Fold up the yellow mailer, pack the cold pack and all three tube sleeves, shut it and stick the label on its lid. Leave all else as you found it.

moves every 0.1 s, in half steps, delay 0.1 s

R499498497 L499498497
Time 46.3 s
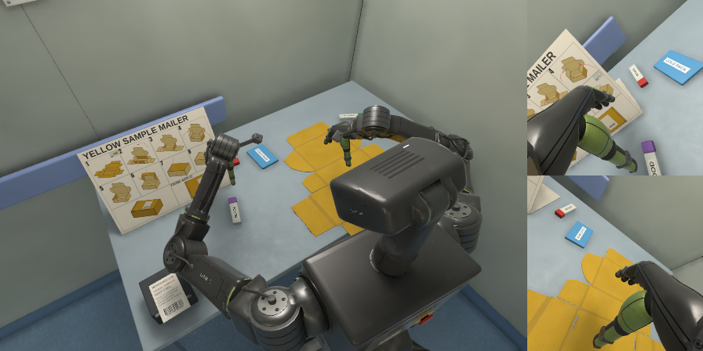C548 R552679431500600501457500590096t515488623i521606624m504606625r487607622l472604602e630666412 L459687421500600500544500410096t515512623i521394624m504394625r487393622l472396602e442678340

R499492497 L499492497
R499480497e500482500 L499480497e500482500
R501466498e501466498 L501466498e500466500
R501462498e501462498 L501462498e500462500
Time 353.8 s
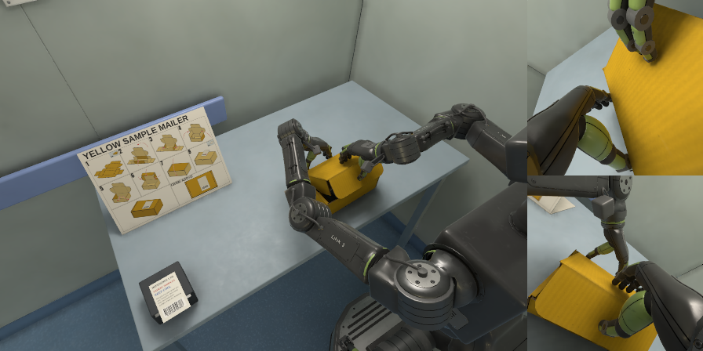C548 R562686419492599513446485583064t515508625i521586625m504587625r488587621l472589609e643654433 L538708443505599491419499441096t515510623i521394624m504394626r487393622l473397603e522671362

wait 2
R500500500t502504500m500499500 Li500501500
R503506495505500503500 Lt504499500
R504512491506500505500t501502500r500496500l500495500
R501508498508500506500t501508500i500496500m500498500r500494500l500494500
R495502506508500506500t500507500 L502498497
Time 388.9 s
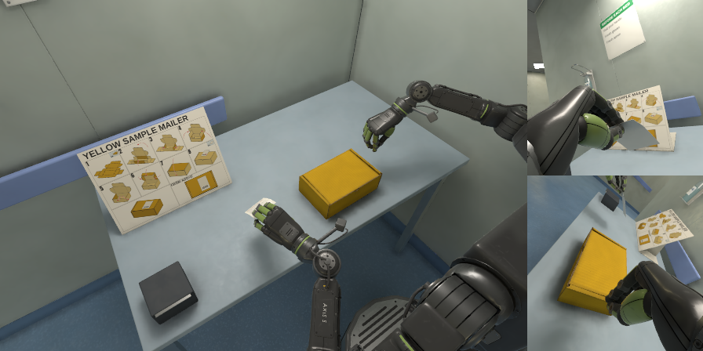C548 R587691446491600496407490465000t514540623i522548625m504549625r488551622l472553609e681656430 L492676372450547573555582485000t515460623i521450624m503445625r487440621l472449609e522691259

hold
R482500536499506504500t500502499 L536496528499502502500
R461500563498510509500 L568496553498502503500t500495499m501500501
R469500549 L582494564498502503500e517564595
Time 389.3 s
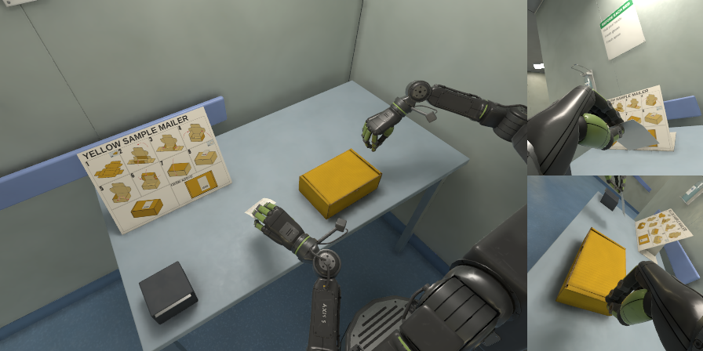C548 R584691450489599496406488467000t513540623i522548625m504549625r488551622l472553609e675657430 L497676376451547573555582484000t515461623i521450624m503445625r487440621l472449609e523697267

L582494564499502504500t500493498i500506497e522556596
R502496501 L583492562499504504500t500494498i500505498
L583492560498504503500
L582494561498504503500i499506498m500502499l500501500
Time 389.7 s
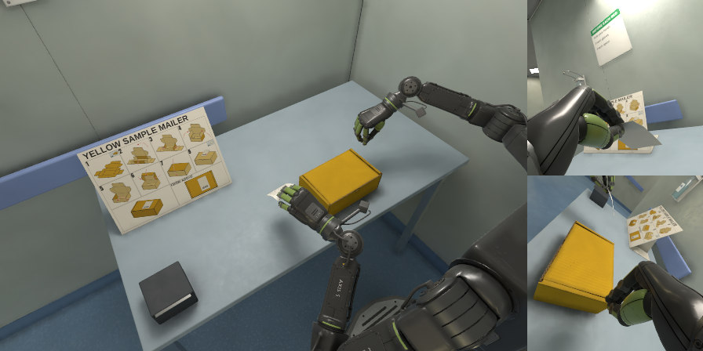C548 R581691455487599496406486469000t513540623i522548625m504549625r488551622l472553609e673657430 L514675390450547573553583482000t515460624i521450624m504444627r487440621l472449609e530708288

R501498498499500502500 L580496563t501494498e543530592
L580496563500504503500
L579494562499504504500
L579494562498504503500e550510582
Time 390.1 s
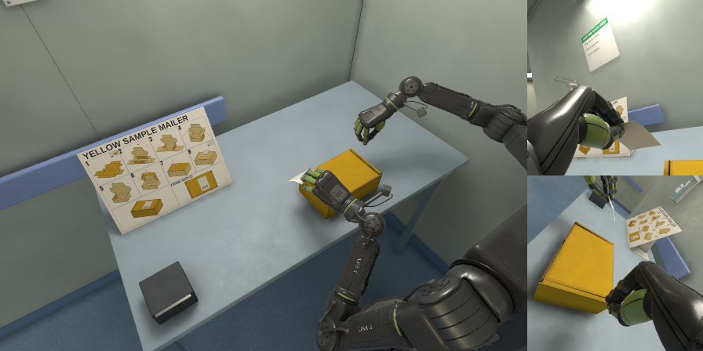C548 R581691455486599495406486469000t513540623i522548625m504549625r488551622l472553609e673657430 L532675404451547574550584480000t515461624i521451624m504445626r487440621l472450609e541714307

L579494562498504503500e550504579
L579496562e551498575
L580494560499504502500e551494571
L578494559498504503500e554490567
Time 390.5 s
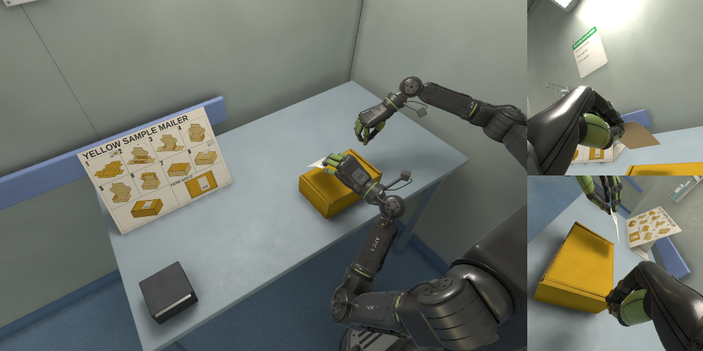C548 R581691455486599495406486469000t513540623i522548625m504549625r488551622l472553609e673657430 L549674418451547574548585478000t515461624i521451624m504445626r487440621l472450609e552714323

L573496557e550488559
L545496533
L515496510500502500500
Lt501493498l500501500
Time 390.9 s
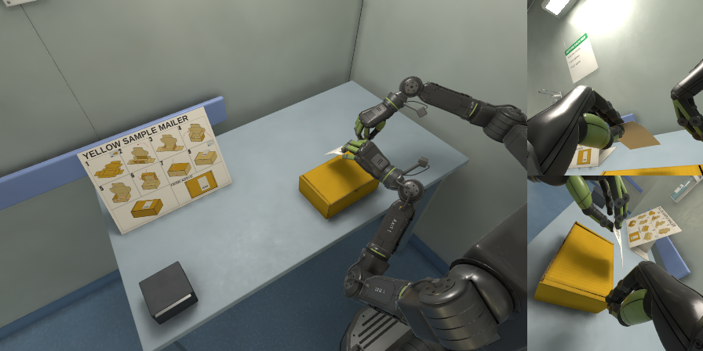C548 R582691455486599495406485469000t513540623i522548625m504549625r488551622l472553609e673657430 L562673428452547574547585476000t515461624i521451624m504445626r487440621l472450609e559712332

hold
hold
hold
L498500496
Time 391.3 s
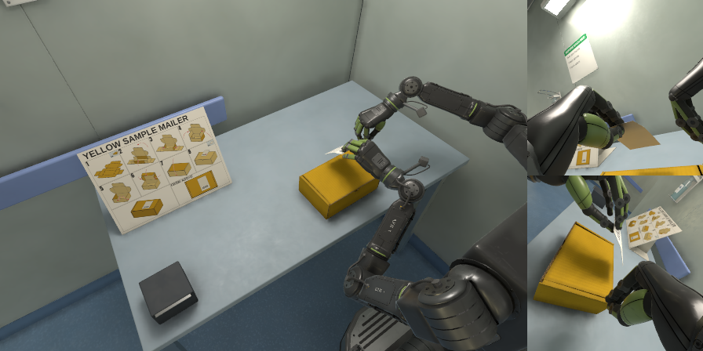C548 R581691455486599495406486469000t513540623i522548625m504549625r488551622l472553609e673657430 L561673428452547574546585476000t515461624i521450624m504445626r487440621l472451609e559712332

L497500495
hold
hold
hold
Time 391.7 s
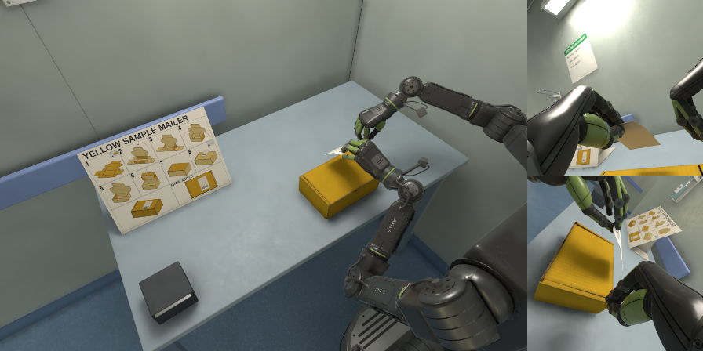C548 R581691455486599495406486469000t513540623i522548625m504549625r488551622l472553609e673657430 L561674428452547574546585476000t515461624i521450624m504445626r487440621l472451609e558712331

L516520490496494505500
L529540482494490508500
L522546484496492505500
L507542491
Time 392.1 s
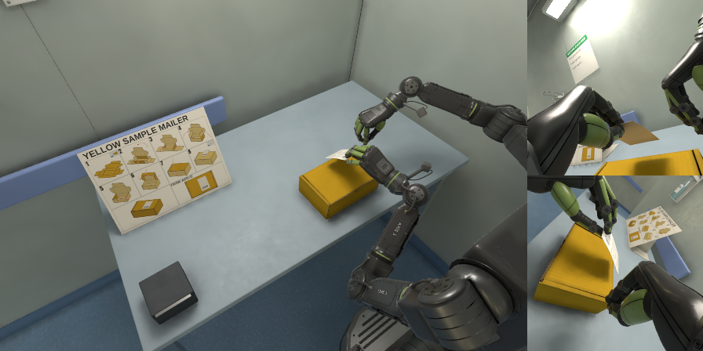C548 R582691455486599495406485469000t513540623i522548625m504549625r488551622l472553609e673657430 L565680425447547570544586475000t515461624i521450624m504445626r487440621l472451609e562714329

L503538490
L507532485
L510530480
R500496497 L512530481e496506482
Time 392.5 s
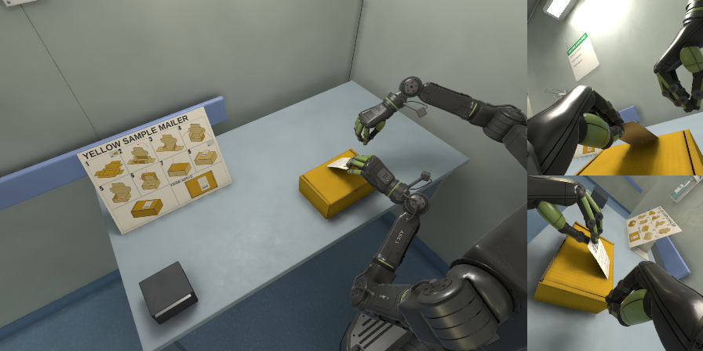C548 R581691455486599495406486469000t513540623i522548625m504549625r488551622l472553609e673657430 L566688423447547570545586476000t515461624i521450624m504445626r487440621l472451609e563717324

L510530485
L507532485
L505532487
L506530489
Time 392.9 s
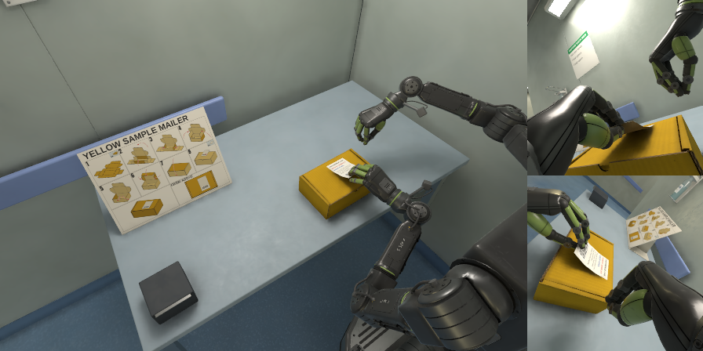C548 R581691455486599495406486469000t513540623i522548625m504549625r488551622l472553609e673657430 L568696420447547570545586476000t515461624i521450624m504445626r487440621l472451609e562718320

L503518492
hold
hold
hold
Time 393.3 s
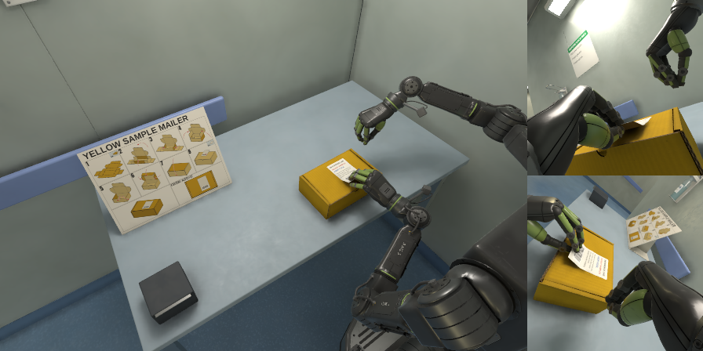C548 R581691455486599495406486469000t513540623i522548625m504549625r488551622l472553609e673657430 L568698419447547570545586476000t515461624i521450624m504445626r487440621l472451609e563719319

R471500475
R443500453
R430502440e459496501
R430502443
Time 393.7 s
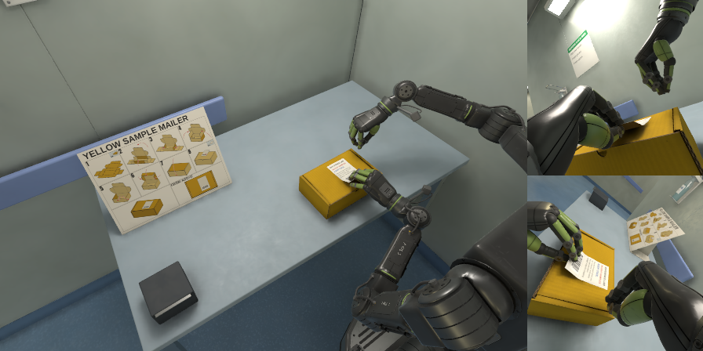C548 R572692447486599495406486469000t513540623i522548625m504549625r488551622l472553609e668657430 L568698419447547570545586476000t515461624i521450624m504445626r487440621l472451609e563719319

R433504445
R441512449
R460534464
R478550480
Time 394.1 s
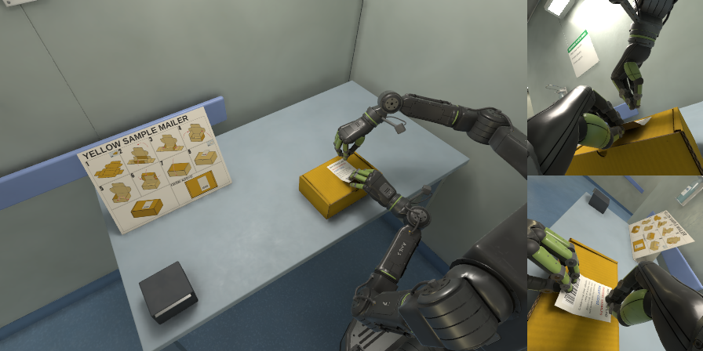C548 R560696438486599496406486469000t513540623i522548625m504549625r488551622l472553609e659659429 L568698419447547570545586476000t515461624i521450624m504445626r487440621l472451609e563719319

R491538493500502500500
hold
hold
hold
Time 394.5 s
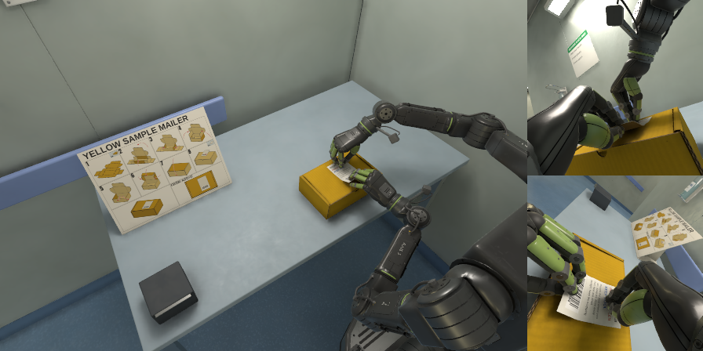C548 R558701437486599496406486470000t513540623i522548625m504549625r488551622l472553609e658661429 L568698419447547570545586476000t515461624i521450624m504445626r487440621l472451609e563719319

hold
hold
R501504498
R501508498
R500512497
